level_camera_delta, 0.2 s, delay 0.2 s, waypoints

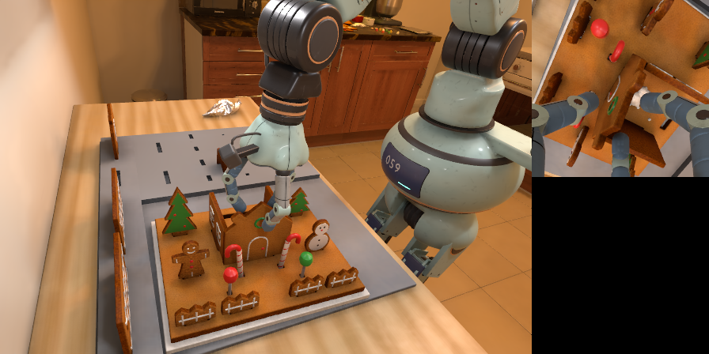R 24 317 392, -9 99 -6, -35 3 94, 45, tips 0 -32 146, 26 15 146, -26 15 147. Base. Camera 447, 5 55 83, 100 -10 0

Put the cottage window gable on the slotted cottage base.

R495485505500500500501t500498500i501500500m499500500 B500500500
